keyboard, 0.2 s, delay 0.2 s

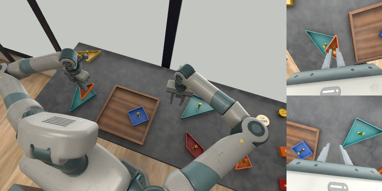R 178 921 498, 0 100 0, 97 0 -26, 40. L -347 917 588, 0 100 0, 89 0 -46, 15. Base. Camera 1846, 0 86 51, 100 0 0

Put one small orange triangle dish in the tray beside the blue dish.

R> d43 f8 w8 L> d42 s21 q1 x14
